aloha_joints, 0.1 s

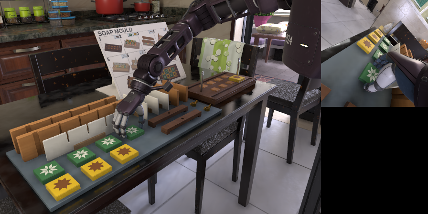R joints 66 58 -102 99 73 -24 -4, 466 -181 788, 0 0 -100, 65 76 0, 55, tips 13 6 105, 18 74 106, 3 73 106, -11 73 102, -23 74 92. Torso joints 672. Base. Camera 349 471 1166, 4 -91 -42, -100 -4 -1
[1.156, 1.005, -1.776, 1.723, 1.274, -0.427, -0.066, 0.69, 0.013, 0.006, 0.105, 0.018, 0.074, 0.106, 0.003, 0.073, 0.106, -0.011, 0.073, 0.102, -0.023, 0.074, 0.092, 0.672, 0.000, 0.000, 0.000]

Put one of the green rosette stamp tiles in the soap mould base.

[1.147, 0.999, -1.777, 1.712, 1.271, -0.418, -0.068, 0.60, 0.013, 0.010, 0.105, 0.018, 0.070, 0.106, 0.003, 0.068, 0.106, -0.011, 0.068, 0.102, -0.023, 0.068, 0.092, 0.672, 0.000, 0.000, 0.000]
